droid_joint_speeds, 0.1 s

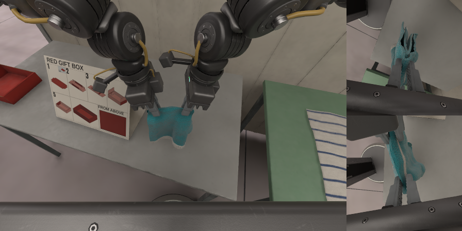R joints 114 17 -88 127 -69 18 117, 380 -36 1106, 0 23 -97, 100 1 0, 10. L joints 114 19 -88 129 -70 19 117, 378 48 1106, -1 -23 -97, 100 0 -1, 12. Torso joints 755. Base. Head 0 55. Camera 123 -1 1440, 57 0 -82, 0 -100 0

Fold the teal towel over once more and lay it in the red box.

[-0.01, 0.02, 0.00, 0.00, 0.00, 0.00, -0.02, 0.95, 0.00, -0.02, -0.01, -0.03, 0.00, 0.00, -0.01, 0.94, 0.000, -0.013, 0.000, 0.60, 0.00, 0.00]
